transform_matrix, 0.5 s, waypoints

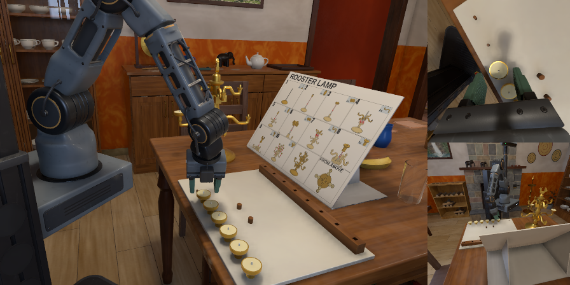R 214 -321 829, 26 18 -95, 56 -83 0, 52. Base. Camera -406 -669 1211, 83 44 -35, 48 -88 4
matrix: 0.785 0.561 0.261 0.214 0.533 -0.828 0.175 -0.321 0.315 0.002 -0.949 0.829; gripper: 0.052
base: 0.000 0.000 0.000

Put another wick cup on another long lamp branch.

matrix: 0.782 0.566 0.261 0.218 0.538 -0.824 0.177 -0.318 0.315 0.002 -0.949 0.796
